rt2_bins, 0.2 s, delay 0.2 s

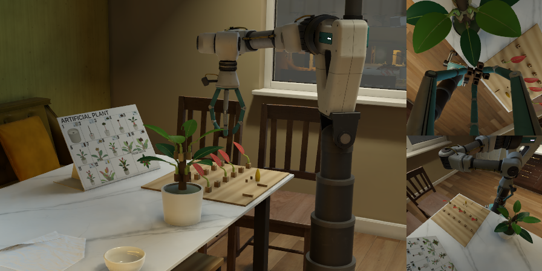R 331 -165 281, 1 1 -100, -24 -97 -1, 41, tips 0 -26 199, 25 14 199, -23 13 199. Base. Camera 656 1736 698, -13 -97 -22, -99 13 1

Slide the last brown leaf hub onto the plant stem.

0 156 144 148 128 128 148 217 128 128 128 128 128 128 128 128 128 128 128 128
